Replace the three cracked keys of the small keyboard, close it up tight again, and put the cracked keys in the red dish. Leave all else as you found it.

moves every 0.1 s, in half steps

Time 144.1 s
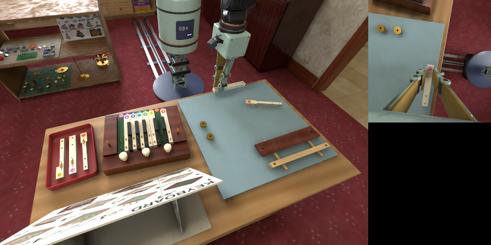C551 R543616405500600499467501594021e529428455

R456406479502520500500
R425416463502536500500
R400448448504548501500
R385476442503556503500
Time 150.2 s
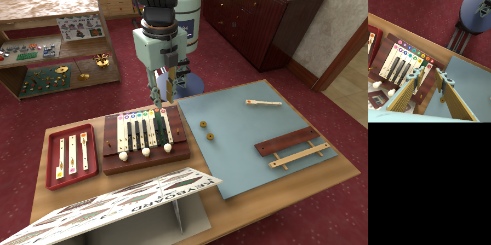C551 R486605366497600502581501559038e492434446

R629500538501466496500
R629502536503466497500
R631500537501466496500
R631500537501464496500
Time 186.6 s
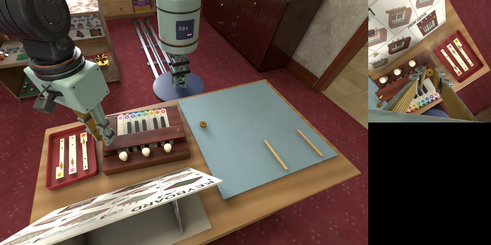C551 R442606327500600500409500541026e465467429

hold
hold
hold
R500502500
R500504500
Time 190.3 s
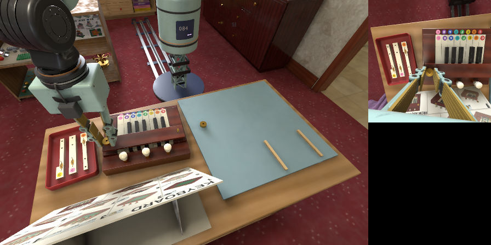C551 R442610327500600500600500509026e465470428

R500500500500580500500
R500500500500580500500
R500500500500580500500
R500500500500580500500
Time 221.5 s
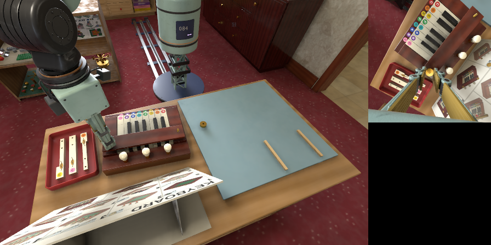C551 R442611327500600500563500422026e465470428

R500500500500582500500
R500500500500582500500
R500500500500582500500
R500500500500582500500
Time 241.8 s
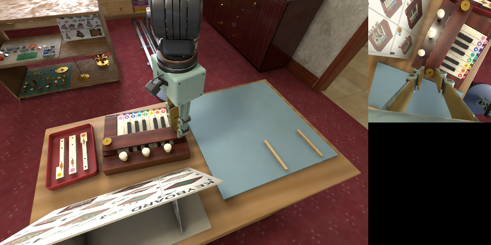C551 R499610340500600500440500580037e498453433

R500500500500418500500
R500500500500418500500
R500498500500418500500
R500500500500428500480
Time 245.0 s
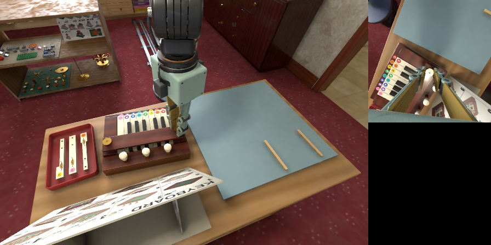C551 R499611340500600500554500416026e498453433

R500500500500582500500
R500500500500582500500
R500500500500582500500
R500500500500584500500
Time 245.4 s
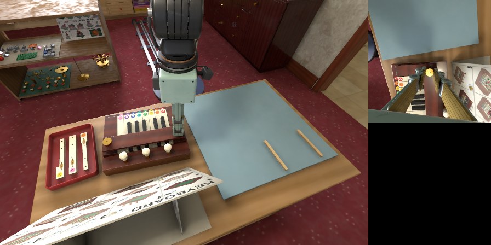C551 R499611340499600500495500400026e499453433

R500500500500584500500
R500500500500582500500
R500500500500582500500
R500500500500582500500
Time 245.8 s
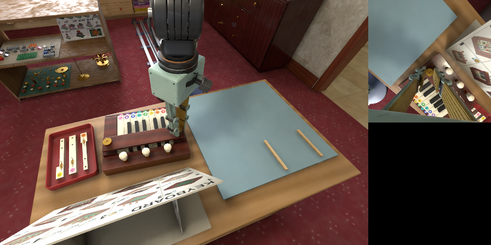C551 R499611340499600500438500422026e499453433

R500500500498582500500
R500500500498582500500
R500500500500582500500
R500500500500568500500
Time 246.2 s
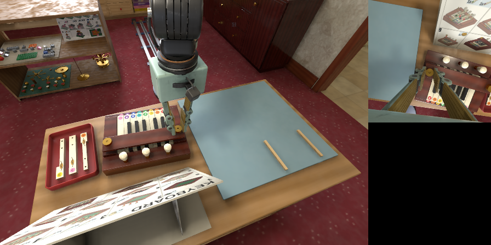C551 R499611340500600500404500471026e498453433

R500500500500536500500
hold
hold
R500500500500496500510
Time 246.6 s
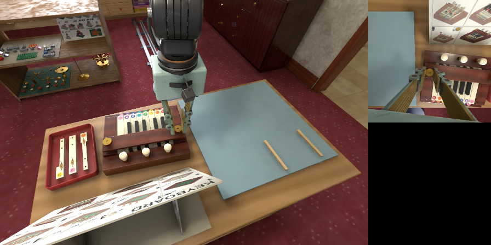C551 R499611340500600500402500479026e498453433

R500500500500488500500
R500500500500460500500
R500500500500432500500
R500500500500420500500
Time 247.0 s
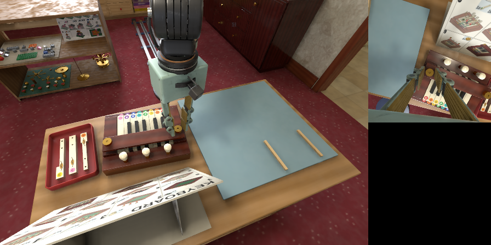C551 R499611340500600500415500447036e498453433

R500500500500418500500
R500500500500418500500
R500500500500416500500
R500500500500416500500
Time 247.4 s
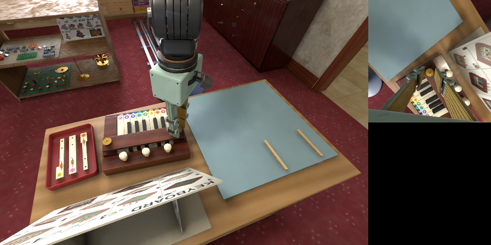C551 R499611340500600500462500407036e498453433

R500500500500418500500
R500500500500418500500
R500500500500418500500
R500500500500418500500
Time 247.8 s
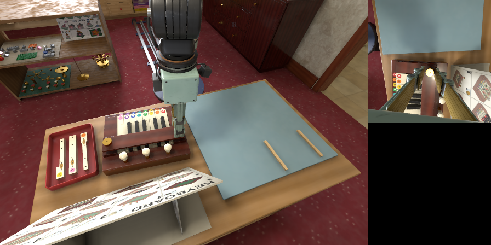C551 R499611340500600500523500403036e498453433

R500500500500418500500
R500500498500418500500
R500500498500418500500
R500500500500418500500
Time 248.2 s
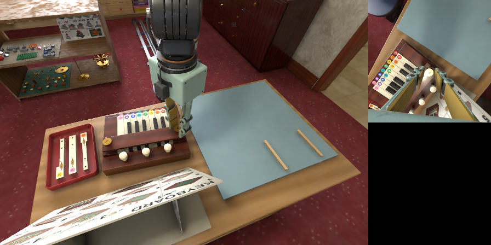C551 R499611340500600500575499434036e498453433

R500500502500418502500
R500500502500418502500
R500500500500418500500
R499500498500418500500
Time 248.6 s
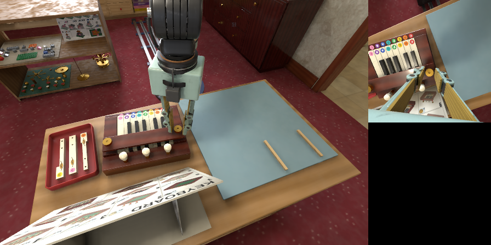C551 R499611340500600500599500490036e498453433

R500500500500418500500
R502500500500418500500
R500500500500418500500
R500500500500416500500
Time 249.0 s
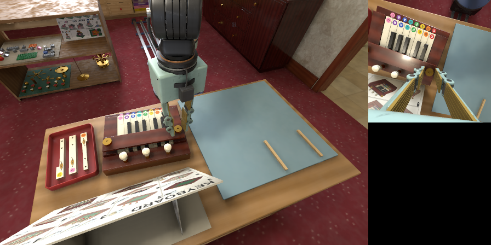C551 R499611340500600500587500549036e498453433

R500500500500416500500
R500500500500418500500
R500500500500418500500
R500500500500418500500
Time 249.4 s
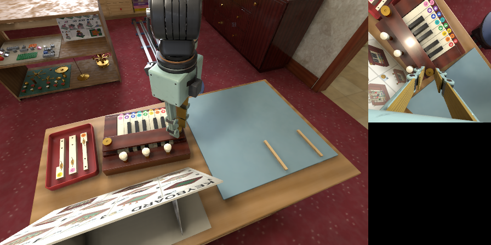C551 R499611340501600500542500591036e498453433

R500500500500418500500
R500500500500418500500
R500500502500418500500
R500500502500418500500
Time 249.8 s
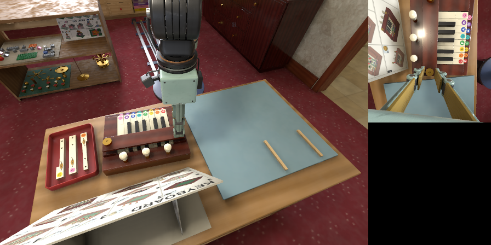C551 R499611340500600500482500598036e498453433

R500500500500418500500
R500500500500418500500
R500500500500416500500
R500500500500416500500
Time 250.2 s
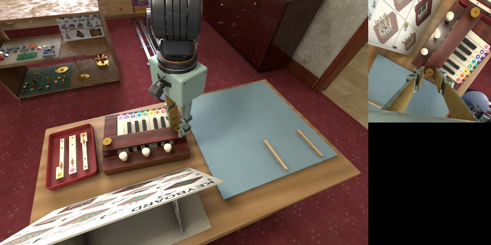C551 R499611340500600501428500569036e498453433

R500500500500418500500
R500500500500418500500
R500500500500430500481
R500500500500462500500
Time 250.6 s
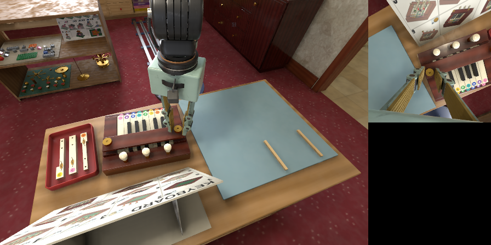C551 R499611340500600501402500522035e498453433

R500500500500502500500
R500500500498544500500
R500500500500574500500
R500500500500584500500
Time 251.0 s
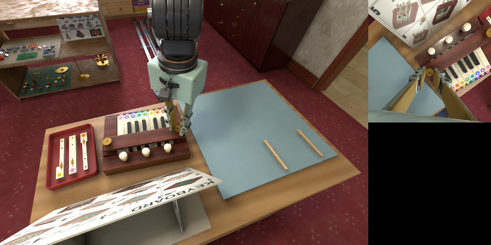C551 R499611340500600500416500555026e498453433

R500500500500584500500
R500500500500584500500
R500500500500582500500
R500500500500582500500
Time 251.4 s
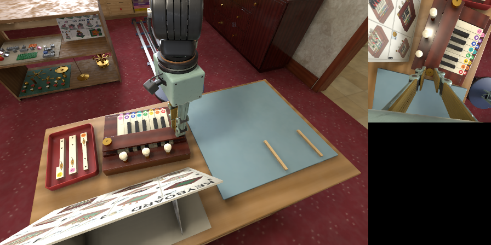C551 R499611340500600500464500593026e498453433

R500500500500584500500
R500500500500582500500
R500500500500582500500
R500500500500582500500
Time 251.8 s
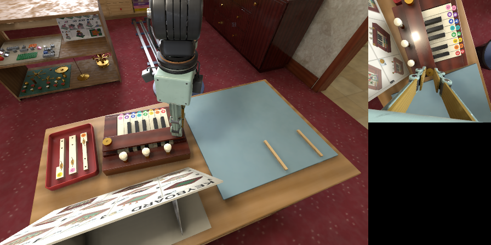C551 R499611340500600500525500597026e498453433

R500500500500582500500
R500500500500582500500
R500500500500584500500
R500500500500584500500
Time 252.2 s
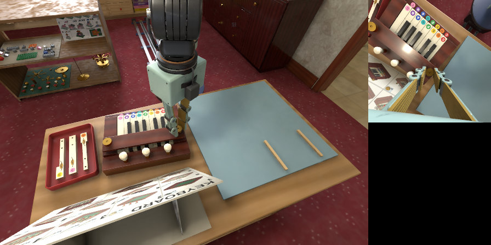C551 R499611340500600500577500564026e498453433

R500500500500582500500
R500500500500582500500
R500500500500582500500
R500500500500582500500
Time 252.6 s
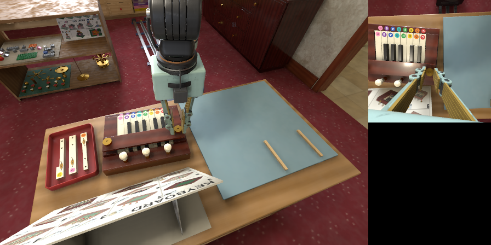C551 R499611340500600500600500508026e498453433

R500500500500584500500
R500500500500582500500
R500500500500582500500
R500500500500582500500
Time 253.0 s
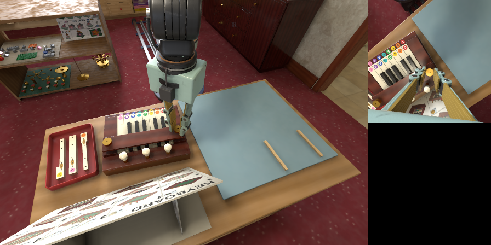C551 R499611340500600500586500449026e498453433

R502500500500584500500
R502500500500582500500
R502500500500582500500
R500500500500582500500
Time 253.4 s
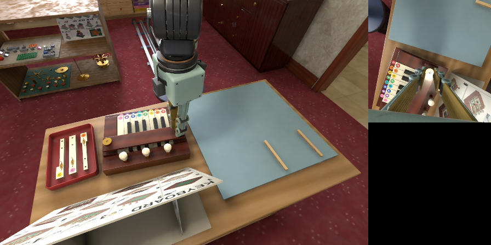C551 R499611340500600500540500408026e498453433

R500500500500584500500
R502500500500582500500
R502500500500582500500
R502500500500582498500
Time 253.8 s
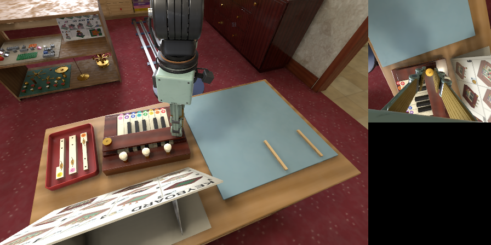C551 R499611340499600500480500402026e499453433

R500500500500582498500
R500500500500582500500
R500500500500582500500
R502500500500584500500
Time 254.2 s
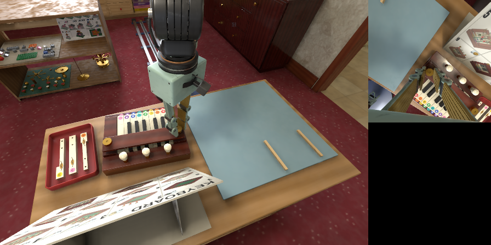C551 R499611340499600500427500432026e499453433

R500500500500584500500
R500500498500582500500
R500500500498566500500
R500500500498534500500
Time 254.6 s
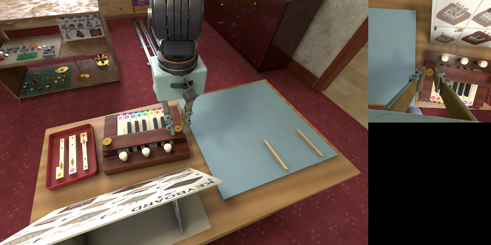C551 R499611340500600500402500478026e498453433

hold
R500500498
hold
R500500498500498500510
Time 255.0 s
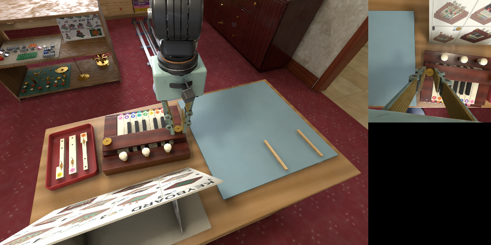C551 R499611340500600500402500479026e498453433

R500500498500496500500
R500500498500478500500
R500500502500448500500
R500500502500426500500
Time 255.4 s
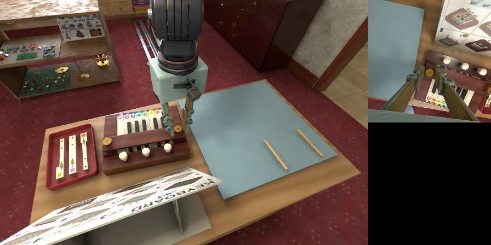C551 R499611340500600500411500455037e499453433

R500500500500418500500
R500500500500416500500
R500500500500416500500
R500500500500418500500
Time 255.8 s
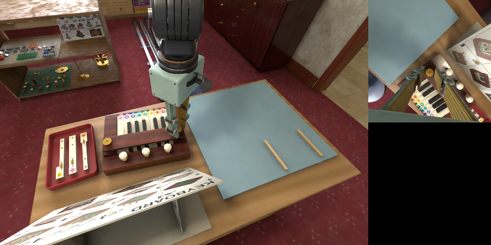C551 R499611340500600500454500411037e499453433

R500500500500418500500
R500500500500418500500
R500500500500418500500
R500500500500418500500
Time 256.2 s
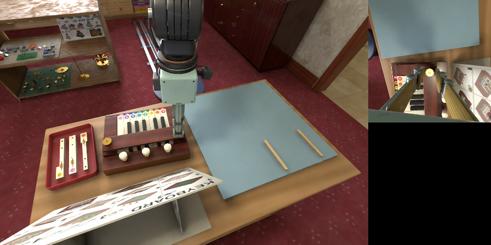C551 R499611340500600500514500401037e499453433

R500500500500418500500
R500500500500418500500
R500500500500418500500
R500500500500418500500
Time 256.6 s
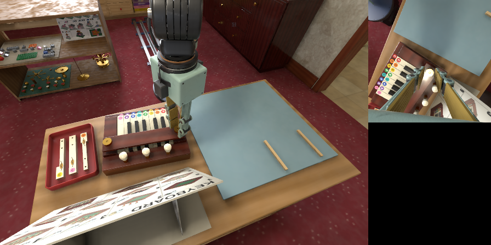C551 R499611340500600499569500427037e498453433

R500498498500418500500
R500500498500416500500
R500500500500418500500
R500500502500418500500
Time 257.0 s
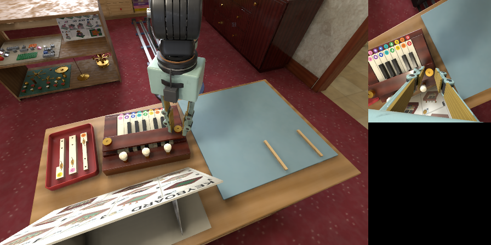C551 R499611340500600500598500480037e498453433

R500500500500418500500
R500500500500418500500
R500500500500418500500
R500500500500416500500
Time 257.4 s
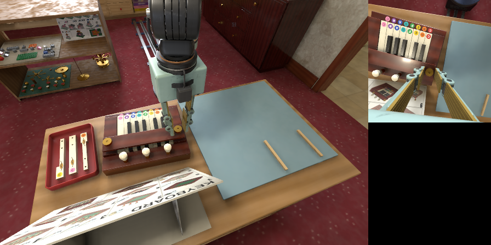C551 R499611340501600500591499541037e498453433

R498500500500416502500
R500502500500418502500
R500500500500418500500
R500500500500418500500
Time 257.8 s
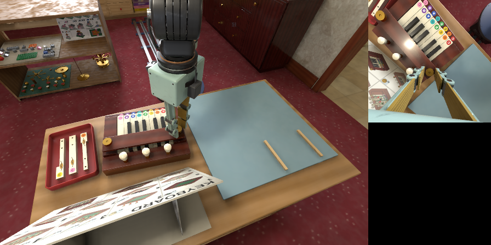C551 R499611340500600500550500587037e498453433

R500500500500418500500
R502500500500418500500
R500500500500418500500
R500500500500418500500
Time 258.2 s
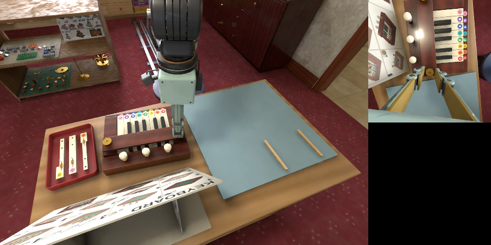C551 R499611340500600500491500600037e498453433

R500500500500418500500
R500500500500418500500
R500500502500418500500
R500500502500418500500
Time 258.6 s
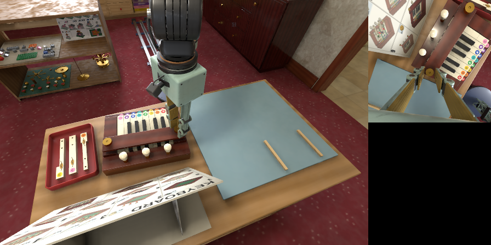C551 R499611340500600500435500576037e498453433

R500500500500418500500
R500500500500418500500
R500500500500418500480
R500500500500440500500
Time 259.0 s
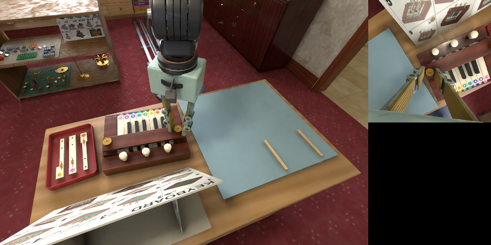C551 R499611340500600500403500526035e498453433

R500500500500478500500
R500500500500522500500
R500500500500558500500
R500500500500578500500
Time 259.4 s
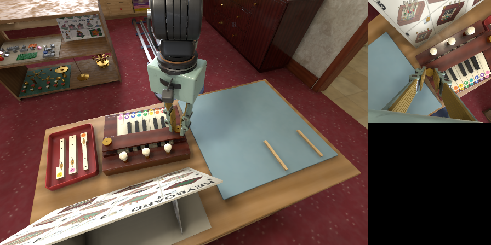C551 R499611340500600500411500546026e498453433

R500500500500584500500
R500500500500584500500
R500500500500582500500
R500500500500582500500
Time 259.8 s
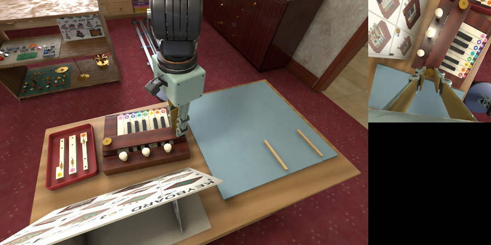C551 R499611340500600500455500589026e498453433

R500500500500582500500
R500500500500584500500
R500500500500584500500
R500500500500582500500
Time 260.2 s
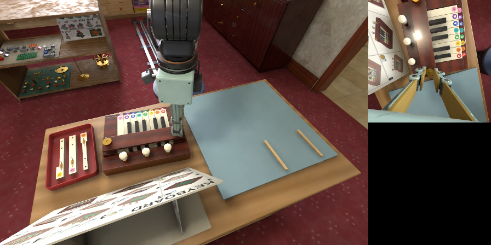C551 R499611340500600500516500599026e498453433

R500500500500582500500
R500500500500582500500
R500500500500582500500
R500500500500582500500
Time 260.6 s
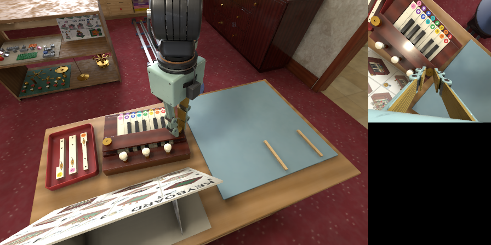C551 R499611340500600500570500571026e498453433

R500500500500582500500
R500500500500582500500
R500500500500582500500
R500500500500584500500
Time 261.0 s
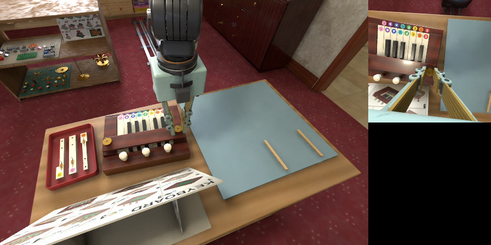C551 R499611340500600500598500518026e498453433

R500500500500584500500
R500500500500582500500
R500500500500582500500
R500500500500582500500
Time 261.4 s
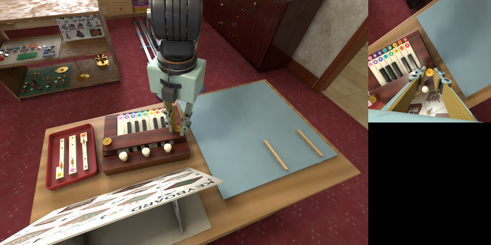C551 R499611340500600500590500457026e498453433

R500500500500582500500
R500500500500584500500
R500500500500584500500
R500500500500582500500
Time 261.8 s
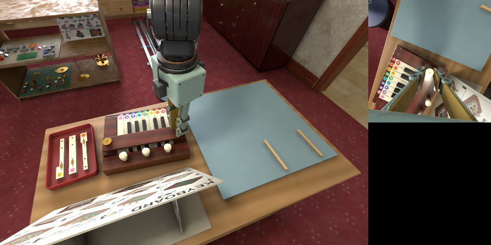C551 R499611340500600500548500413026e498453433

R502500500500582500500
R502500500500582500500
R500500500500582500500
R500500500500582500500
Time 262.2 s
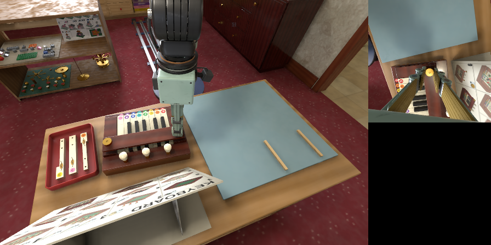C551 R499611340500600500489500401026e498453433

R500500500500582500500
R502500500500584500500
R500500500500584500500
R500500500500582500500
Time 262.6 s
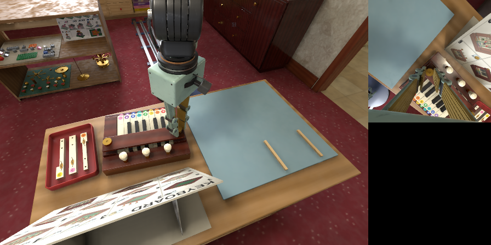C551 R499611340500600500433500426026e498453433

R500500500500582500500
R500500500500582500500
R500500500500580500500
R500500500500556500500
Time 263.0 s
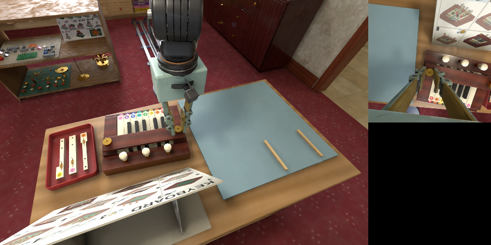C551 R499611340500600500403500475026e498454433

hold
hold
hold
R500500500500496500510
R500500500500488500500
